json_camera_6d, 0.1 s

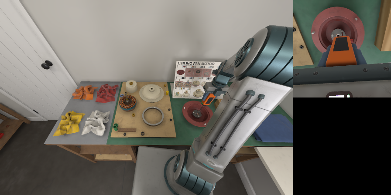R 387 8 680, 0 65 76, 100 3 -2, 42. Base. Camera 717, 0 -64 -77
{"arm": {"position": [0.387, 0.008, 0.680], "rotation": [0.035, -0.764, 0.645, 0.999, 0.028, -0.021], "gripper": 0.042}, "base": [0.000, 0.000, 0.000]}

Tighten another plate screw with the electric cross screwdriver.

{"arm": {"position": [0.387, 0.010, 0.684], "rotation": [0.045, -0.762, 0.646, 0.999, 0.037, -0.026], "gripper": 0.032}, "base": [0.000, 0.000, 0.000]}
